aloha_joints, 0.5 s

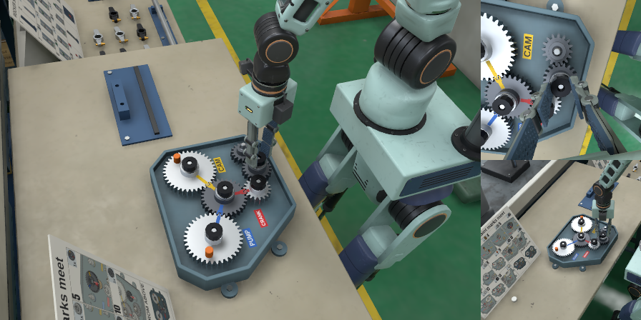R joints -12 9 -20 145 6 26 -127, 299 -32 101, 0 0 -100, -91 -41 1, 31. Torso joints 405. Base. Camera 605 551 828, -27 -60 -75, -94 34 7
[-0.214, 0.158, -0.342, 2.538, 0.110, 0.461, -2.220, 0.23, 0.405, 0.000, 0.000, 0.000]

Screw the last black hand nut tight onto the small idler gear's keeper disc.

[-0.214, 0.158, -0.342, 2.538, 0.110, 0.462, -2.221, 0.33, 0.405, 0.000, 0.000, 0.000]
